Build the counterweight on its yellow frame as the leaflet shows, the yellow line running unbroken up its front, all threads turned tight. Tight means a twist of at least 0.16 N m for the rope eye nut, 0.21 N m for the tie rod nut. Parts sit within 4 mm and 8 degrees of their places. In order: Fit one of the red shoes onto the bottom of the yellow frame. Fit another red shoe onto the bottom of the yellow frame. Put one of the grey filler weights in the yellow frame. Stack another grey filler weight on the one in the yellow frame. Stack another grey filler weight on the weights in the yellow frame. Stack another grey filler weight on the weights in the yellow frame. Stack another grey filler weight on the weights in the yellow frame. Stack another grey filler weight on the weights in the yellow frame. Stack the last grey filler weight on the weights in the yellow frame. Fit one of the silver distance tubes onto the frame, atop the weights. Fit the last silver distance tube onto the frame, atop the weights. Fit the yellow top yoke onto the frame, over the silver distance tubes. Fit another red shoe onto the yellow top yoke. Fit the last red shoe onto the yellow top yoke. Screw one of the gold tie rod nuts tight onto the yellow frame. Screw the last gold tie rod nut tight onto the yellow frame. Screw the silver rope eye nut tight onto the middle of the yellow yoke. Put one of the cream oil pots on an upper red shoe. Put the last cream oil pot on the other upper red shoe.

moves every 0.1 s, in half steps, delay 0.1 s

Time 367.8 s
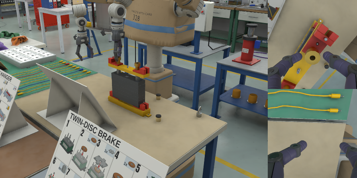C524 R415642696500600500571500571064t500481646i500562647e405545741 L477612604500600500518500598040t500528646i500472647e528513599

L504494501
L502474500
L504452501
L513444497500492500500
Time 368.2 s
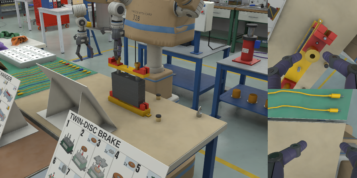C524 R415642696500600500571500571064t500481646i500562647e405545741 L477607604500600500517500598040t500528646i500472647e529510599

L528450492500482500500
L558470480500466500500
L582492471500448500500
L593512465502434500500
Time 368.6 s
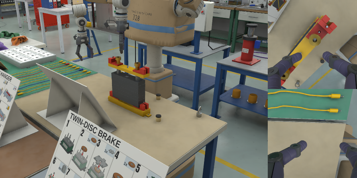C524 R415642696500600500571500571064t500481646i500562647e405545741 L487601601499600500493500600040t500528646i500472647e540505594

L591522466502428500500
L587530468500424500500
L580530472500426498500e552530450
L575530473500426498500e552538448
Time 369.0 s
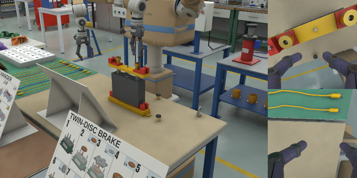C524 R416642696500600500571500571064t500481646i500562647e405545741 L505607594498600500443499582040t500528646i500472647e553509582

L575532473500426498500e553536454
L571532474500426498500e552538458
L569532476500426498500e554544460
L567530475500426500500e554544467
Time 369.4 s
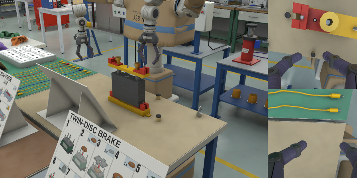C524 R416642696500600500571500571064t500481646i500562647e405545741 L520614588499600500409499541040t500528646i500472647e566518572

L567532475500424500500e560550468
L566532477500424498500e557550473
L566532477500426498500e557542484
L564532477500426500500e559536490
